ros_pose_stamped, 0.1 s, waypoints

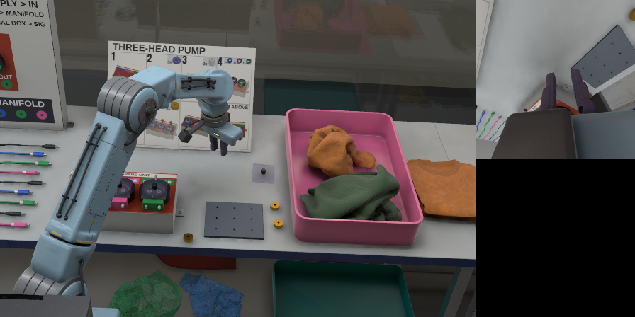R 586 -307 137, 8 -7 -99, -63 -78 0, 22. Camera -809 -322 1177, 79 -3 -61, 1 -100 5
pose: {position: {x: 0.5862, y: -0.3074, z: 0.1366}, orientation: {x: 0.942, y: -0.332, z: 0.051, w: 0.019}}
gripper: {position: 0.0222}

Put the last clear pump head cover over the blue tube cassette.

pose: {position: {x: 0.6017, y: -0.3406, z: 0.1132}, orientation: {x: 0.925, y: -0.375, z: 0.061, w: 0.024}}
